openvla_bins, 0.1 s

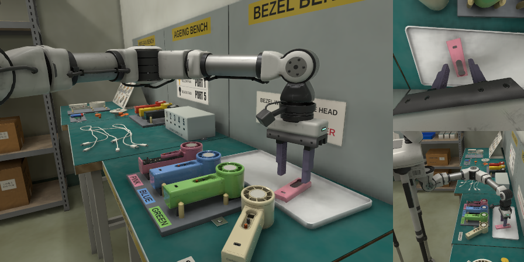R 209 90 574, 4 97 25, -65 -16 74, 46. Base. Camera 290, -4 -97 -26

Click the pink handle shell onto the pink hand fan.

128 130 128 128 126 128 106 128 128 128
